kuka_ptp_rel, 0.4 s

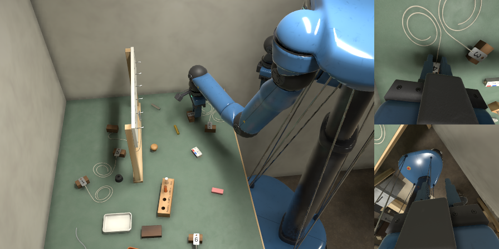R joints 4 -37 142 0 -106 -4, 209 -227 977, 0 -1 -100, -1 -100 1, 40. L joints -34 14 81 0 -95 -107, 451 -32 892, 0 0 -100, -63 77 0, 20. Torso joints 800. Base. Camera 30 1002 2093, 27 -60 -76, -91 -41 0

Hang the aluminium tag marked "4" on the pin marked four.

R: PTP_REL {A1 -0.07, A2 -0.05, A3 0.03, A4 -0.01, A5 0.03, A6 0.07}
L: PTP_REL {A1 0.02, A2 -1.03, A3 2.59, A4 0.03, A5 -0.09, A6 -0.02}
L: GRIP(0.1)
